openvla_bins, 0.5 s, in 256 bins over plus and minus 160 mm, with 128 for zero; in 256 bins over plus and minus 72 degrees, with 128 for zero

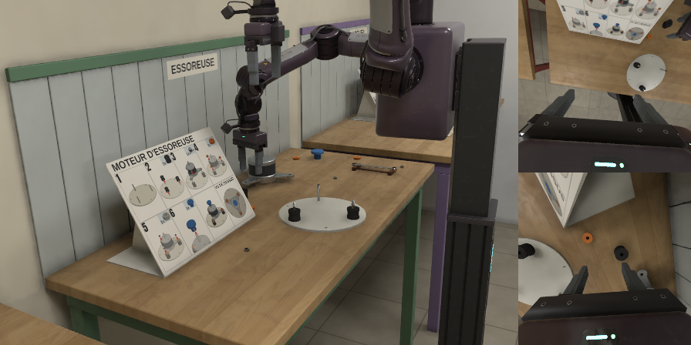R -26 -14 1696, 3 95 31, -69 -20 69, 62. L 15 -224 1243, 4 95 30, 43 -29 85, 110. Base. Camera 619, -3 -95 -31

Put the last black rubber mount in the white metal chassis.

128 128 128 128 128 128 145 129 128 128 128 128 128 255 156 114 128
